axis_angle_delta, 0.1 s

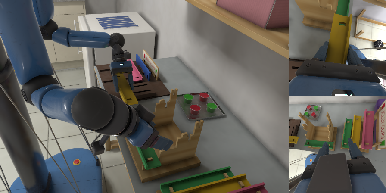R 423 -468 319, 66 29 -70, 41 -91 0, 64. L 389 1 142, 9 -64 -76, -99 -17 3, 59. Base. Camera 300 -854 738, 17 78 -60, 98 -18 5

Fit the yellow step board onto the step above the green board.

right position: 0.0 0.0 0.0
left position: 1.4 -4.7 1.3; rotation: -0.84 -0.48 0.26 0.3; gripper: 4.9
base: 0.0 0.0 0.0
